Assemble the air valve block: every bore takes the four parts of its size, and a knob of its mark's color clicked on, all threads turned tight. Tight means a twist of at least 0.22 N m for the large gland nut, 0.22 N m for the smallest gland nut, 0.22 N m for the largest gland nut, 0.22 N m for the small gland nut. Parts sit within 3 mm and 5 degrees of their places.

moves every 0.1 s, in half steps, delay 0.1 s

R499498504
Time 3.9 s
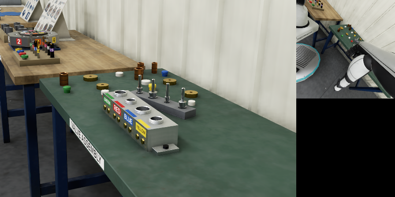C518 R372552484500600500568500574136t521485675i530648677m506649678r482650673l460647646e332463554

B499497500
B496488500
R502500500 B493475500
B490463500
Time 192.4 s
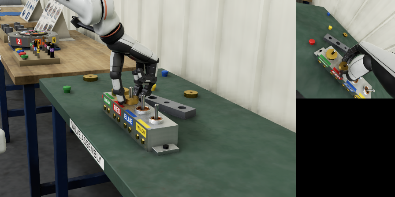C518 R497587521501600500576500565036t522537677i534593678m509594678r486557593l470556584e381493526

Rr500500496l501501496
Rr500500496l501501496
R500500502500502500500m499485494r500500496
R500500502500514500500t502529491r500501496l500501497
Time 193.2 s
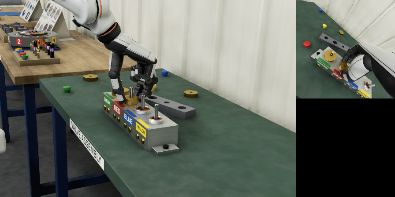C518 R497587521500600500588500548033t517538676i535591678m508593677r486557583l470558575e375492528

R500500498498534500500
R500500498498536500500t512530491r500502498l500501499
R500500500500498500500
hold
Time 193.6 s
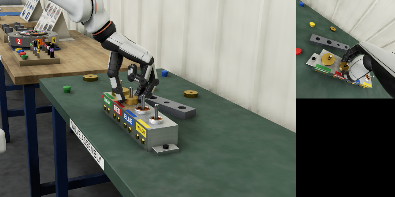C518 R497587522501600500595499533033t516538676i535591678m508594678r486559580l469559573e372491529

Rt513530491r500502499
hold
hold
Rt510528492i496487496m500487495
R498500500500500500500t505513497i498494498m500494498
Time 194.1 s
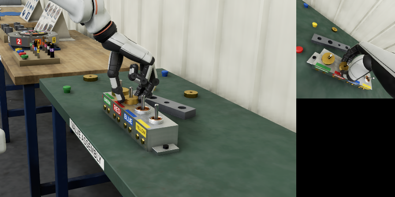C518 R497587521500600500593500536033t518538676i535591678m509593677r486561579l469560572e373492529

Rt500499500i501500500m499500500
R500498500i501501500m500501500
R500494502t500499500i500501500m500501500
R498488504500500500500t501499500i499502500m500502500
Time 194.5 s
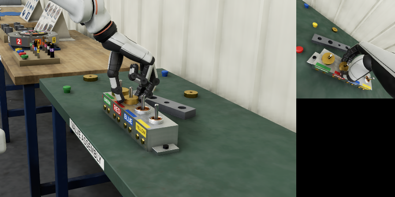C518 R497587521500600500593500536038t518535676i536593678m508595678r486561579l469560572e373492529

R492478513t501497500i500504500m500504500
R488470529500498500500t502491500i499511500m500510500r500498506l501497504
R479470552500496500500t502487500i499515500m501514500r500498505l500498504
R471474571500496500500t502487500i499515500m501514500r500497509l501498507
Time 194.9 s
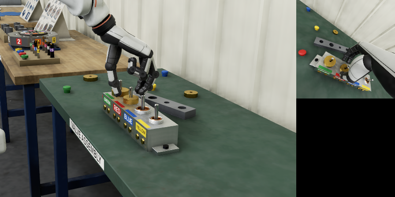C518 R494581530501600500592499538062t520524677i534607678m509609678r486559584l469557576e368491531

R465482586500494500500i499509500m500508500r500499506
R462490594500492502500t501497500m500503500r500500505
R461498600500492502500r500500503l500500502
R461502600500492500500r500500503l500500502
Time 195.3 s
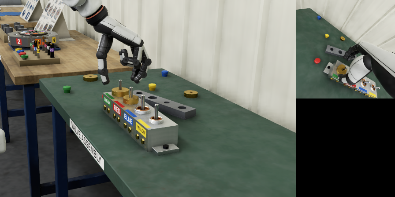C518 R487579547500600499591500542073t521519676i534613678m509614678r486558591l469556581e359490533

R461504600502490500500r500500503l500500502
R461506600502490500500r500499502l500500502
R461510598502490500500
R461512598502490502500l501499501
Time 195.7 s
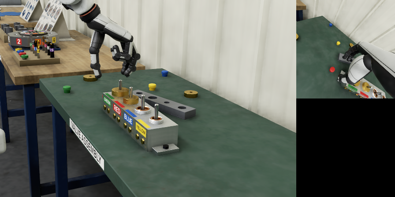C518 R478581569501600499587500549073t521519677i534613678m509614678r486557594l469556584e353491532

R461512596502490500500l501499501
R461514598504488501500
R461516596504488501500
R461518598502490500500
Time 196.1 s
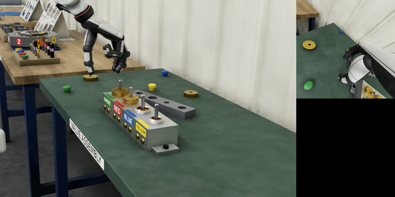C518 R470584590500600499583500555073t521519677i534613678m509614678r486557594l470555584e353491530

R461520598502492500500
R463520598502492500500
R464522594504492501500
R464522592504492501500
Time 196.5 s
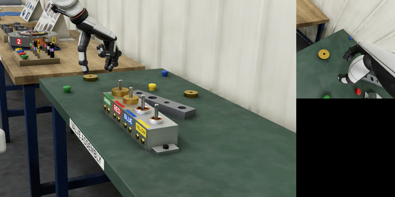C518 R460589614500600499579500561073t521519677i534613678m509614678r486557594l470555584e358490532

R467522584502492500500
R470522577502494500500
R476522561
R482518544504498501500
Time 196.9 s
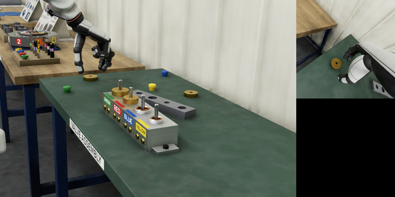C518 R454594628500600499577501563073t521519677i534613678m509614678r486557594l470555584e363491537

R488514529
R494510515502498500500
R497506506
R500502500
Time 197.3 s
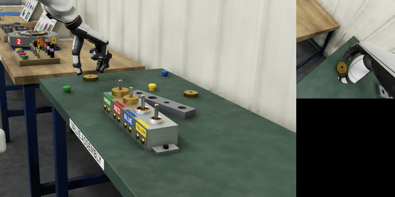C518 R452596633500600499576500565073t521519677i534613678m509614678r486557594l470555584e365491539

hold
R500500498
hold
hold
hold
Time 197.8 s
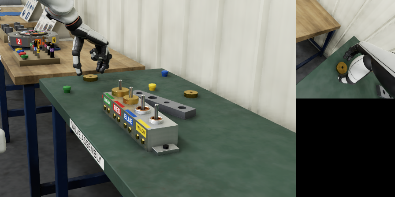C518 R453597633500600500576500565073t521519677i534613678m509614678r486557594l470555584e365491539

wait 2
R498496498
hold
R500498498
R500500498
hold
R500506498t500505500i500495500m500495500
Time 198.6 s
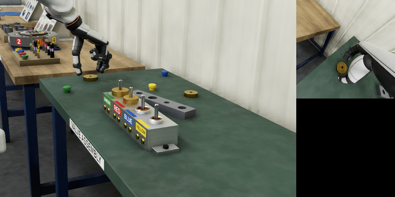C518 R453596632500600500576500565073t521519677i534613678m509614678r486557594l470555584e365491539

R500520498
R500528498t500505500i500495500m500495500
R500522498t500504500i500495500m500495500
R500512498t500504500i500495500m500495500
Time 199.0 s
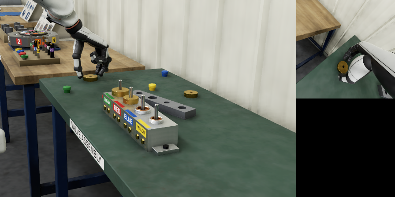C518 R453601632500600500576500565062t521524677i534608678m509608678r486557594l470555584e366491540

Rt500504500i500495500m500495500
Rt500504500i500495500m500495500
Rt500504500i500495500m500495500
Rt500504500i500499500m500495500
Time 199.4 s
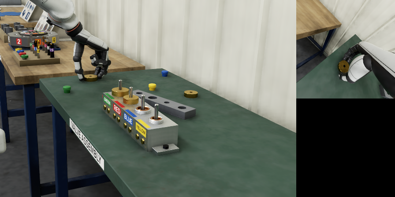C518 R453602632500600500576500565050t521529677i534601678m509601678r486557594l470555584e367491541

Rt500503500i500499500m500499500
Rt501508499i499496499m500497499r500501497l500501498
Rt501514497i499493498m500495497r500500496l501500496
Rt501515497i499492498m500494497r500500496l501501496
Rt501516497i499491499m500492498r500500496l501501496
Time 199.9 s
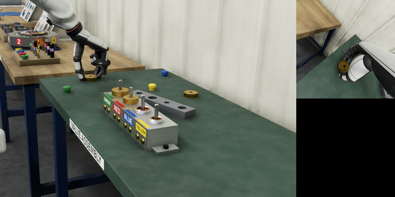C518 R453602632500600500576500565048t522531676i534600678m509600677r486557590l470556581e367491541

Rr499500496l501501497
Rt501515497r499501496l500501497
Rr500501496l500501497
hold
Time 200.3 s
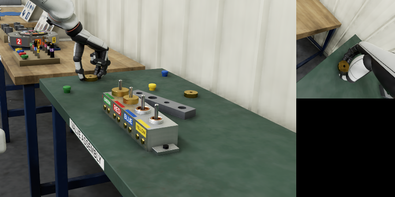C518 R453602632500600500576500565048t522531677i534600678m509600678r486558584l470558576e367491541

Rr500501496l500501497
R498496498
R501490496
R504482486r499502498l500501498
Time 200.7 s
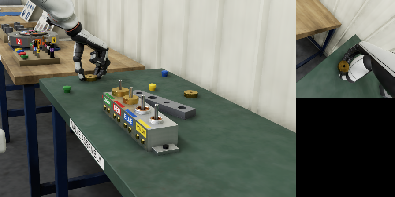C518 R453601632500600500576500565048t522531676i534600678m509600678r486558581l469559574e366491540

R510470473
R518462454
R527458435
R530458421500498502500
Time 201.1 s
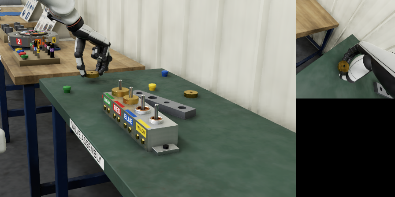C518 R457593621500600500576500565048t522531676i534600678m509600678r486560580l469560572e362491535

R534458412
R538460406
R536464406
R539466404
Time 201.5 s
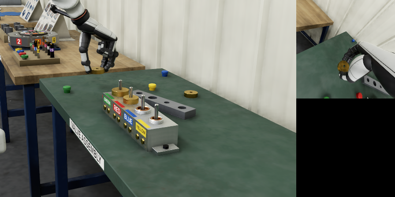C518 R465586603500600501576500565048t522531676i534600678m509600678r486560580l469560572e356490531

R539468404498498500500
R539470402
R539470402
R539472404498500502500
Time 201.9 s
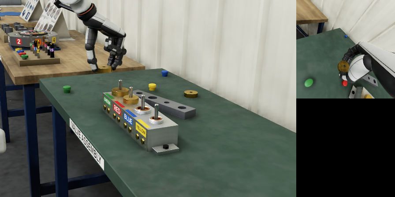C518 R474579580500600501575499566048t522531676i534600678m509600678r486560580l469560572e355491532

R539474402
R539476402
R539476400
R539478400498498500500
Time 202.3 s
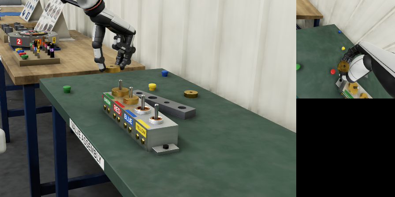C518 R482574562500600501575499566048t522531676i534600678m509600678r486560580l469560572e359490533

R539480402
R539482402498500502500
R539484400
R539486400
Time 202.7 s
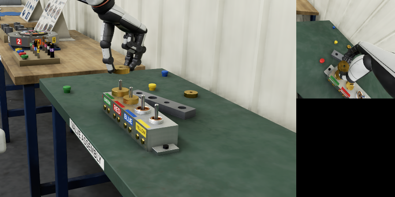C518 R491570540500600501574499567048t522531676i534600678m509600678r486560580l469560572e369491531

R539488400
R539490402498500500500
R539494402
R536502410
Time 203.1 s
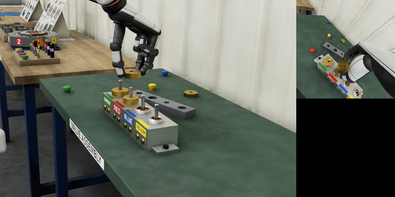C518 R501568516500600501574500567048t522531676i534600678m509600678r486560580l469560572e381494525

R533510418
R527518433498498500500
R516526456
R507528477
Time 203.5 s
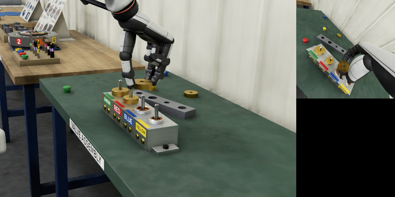C518 R506572504499600500573500568048t522531676i534600678m509600678r486560580l469560572e391498518

R501522492
R500512502
R498504504
R498500502
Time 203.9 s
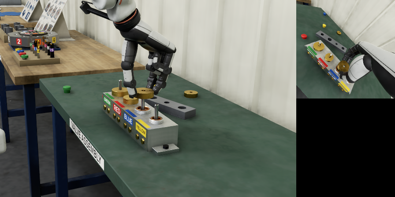C518 R506576503500600500573500568048t522531676i534600678m509600678r486560580l469560572e392498518

hold
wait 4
R498496504
hold
hold
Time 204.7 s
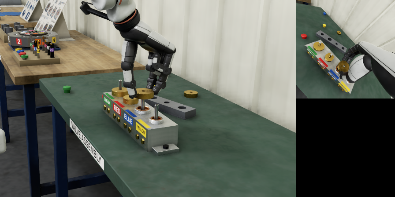C518 R506576503500600500573500568048t522531676i534600678m509600678r486560580l469560572e392498518

hold
R498500502
hold
R498504504
R498506502
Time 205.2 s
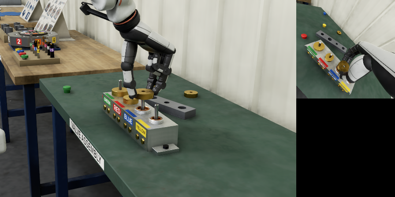C518 R506577503500600500573500568048t522531676i534600678m509600678r486560580l469560572e392498518

R498508502
R498508502
R498510502t500515497i499491498r500501499
R498510502
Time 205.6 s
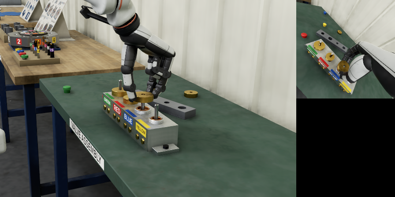C518 R506580503500600500573500568048t521531676i534600678m509600678r486560579l469560572e392498518

R498508502
R498506502
R498508500
R498510500
